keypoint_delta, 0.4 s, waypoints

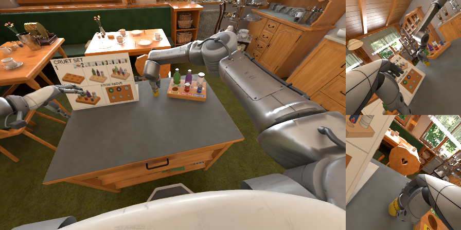R -124 521 642, 0 100 3, -1 -3 100, 35, tips 14 25 134, 25 76 136, 6 76 135, -11 71 132. L -436 379 357, 18 90 39, -38 43 -82, 104, tips 9 10 133, 25 -113 134, 6 -113 135, -11 -113 131. Base. Camera 1383, 0 79 62, 100 0 0

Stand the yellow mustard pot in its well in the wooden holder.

R515453495497500515500500485t500509498i499494499m500497499r500500500 L500500500t500501500i500499500r500499499 B500500500
